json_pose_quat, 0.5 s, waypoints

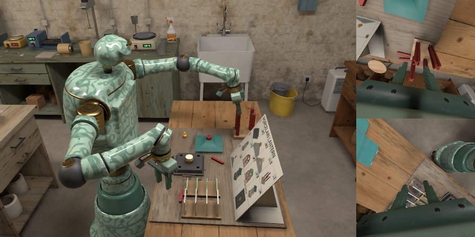R 374 -387 1064, 0 0 -100, -81 59 0, 40. L 662 246 1020, 25 2 -97, -7 100 0, 41. Base. Camera 581 -1159 1839, -15 83 -53, 99 15 -4
{"right": {"position": [0.374, -0.387, 1.064], "rotation": [0.001, 0.453, -0.891, 0.000], "gripper": 0.040}, "left": {"position": [0.662, 0.246, 1.020], "rotation": [0.128, -0.032, 0.991, 0.005], "gripper": 0.041}, "base": [0.000, 0.000, 0.000]}

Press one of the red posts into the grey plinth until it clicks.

{"right": {"position": [0.374, -0.387, 1.063], "rotation": [-0.001, 0.448, -0.894, 0.000]}, "left": {"position": [0.662, 0.246, 0.992], "gripper": 0.021}}
